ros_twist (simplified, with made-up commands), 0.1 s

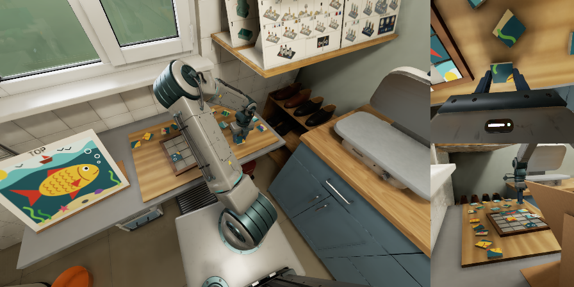R 446 -183 891, 0 0 -100, 0 -100 0, 47. Camera -7 123 1537, 57 -21 -79, -35 -94 0

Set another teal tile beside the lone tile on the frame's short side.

twist: {linear: {x: 0.037, y: 0.197, z: 0.048}, angular: {x: 0.00, y: -0.02, z: 0.14}}
gripper: {position: 0.037}
